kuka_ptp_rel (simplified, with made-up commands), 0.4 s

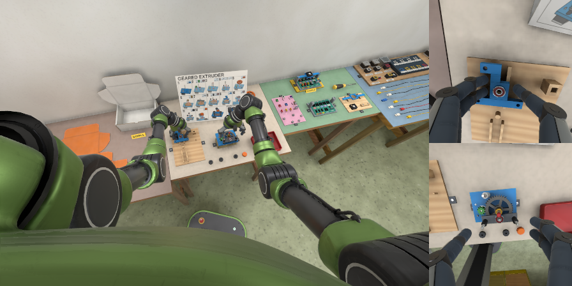R joints -20 28 61 39 -93 84, 572 33 140, 1 -1 -100, 45 -89 2, 100, tips 0 -59 145, 12 58 147, -12 58 147. L joints 20 20 55 39 -75 87, 557 328 25, -5 3 -100, 45 -89 -5, 42, tips 0 30 146, 12 -29 147, -12 -29 147. Torso joints 829. Base. Head 13 63. Camera 96 16 964, 44 10 -89, 22 -98 0

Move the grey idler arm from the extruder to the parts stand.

R: PTP_REL {A1 -0.08, A2 1.57, A3 -9.69, A4 0.01, A5 6.39, A6 -5.02}
R: GRIP(100.0)
L: PTP_REL {A1 0.80, A2 -4.94, A3 14.44, A4 0.63, A5 -3.06, A6 8.90}
L: GRIP(41.8)
